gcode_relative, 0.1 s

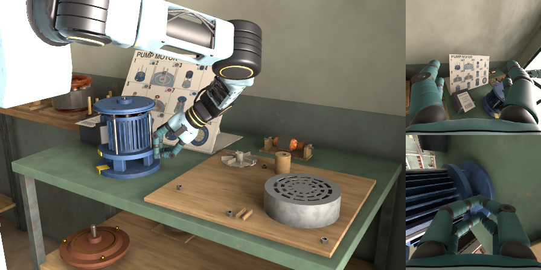R 438 -73 57, -24 72 -65, 21 -61 -76, 0, tips 19 3 126, 19 11 132, -19 13 133, -19 6 125. L 413 361 405, 80 -60 -7, -55 -77 31, 112, tips 19 66 131, 19 -66 131, -19 -66 131, -19 66 131. Base. Camera -441 -784 472, 80 51 -32, 54 -84 -1

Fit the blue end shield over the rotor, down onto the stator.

T1 G91 G1 X-1.4 Y3.3 Z0.0
